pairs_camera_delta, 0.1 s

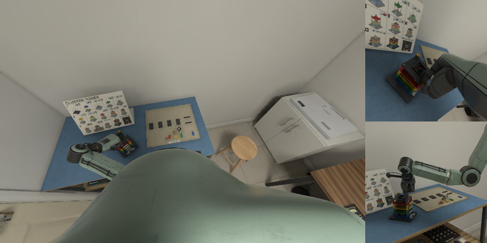R -442 166 819, 0 52 85, 46 -76 46, 3, tips 18 40 148, 21 71 150, 8 54 76, -13 51 67. Base. Camera 941, 0 -53 -85

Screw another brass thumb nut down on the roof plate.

position x=+0 y=+0 z=+0 rotation rx=-0.5 ry=-7.4 rz=-11.9 grip=-3 thumb thumb_x=+3 thumb_y=+7 thumb_z=-2 index index_x=+1 index_y=-7 index_z=-2 middle middle_x=+0 middle_y=+0 middle_z=+1 ring ring_x=+0 ring_y=+1 ring_z=+0 | base forward=+0 left=+0 turn_left=+0.0
